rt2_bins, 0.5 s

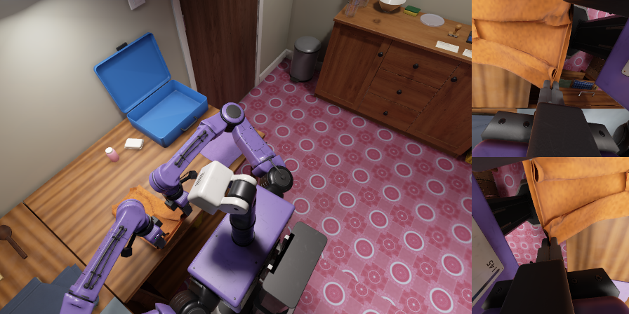R 303 -3 159, -21 0 -98, 98 1 -21, 5. L 303 141 159, -21 0 -98, -98 -1 21, 4. Base. Camera -84 196 1085, 33 -45 -83, -83 -56 -3

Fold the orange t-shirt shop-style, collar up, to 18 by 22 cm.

0 143 131 151 127 125 129 236 144 131 150 128 126 130 237 128 128 128
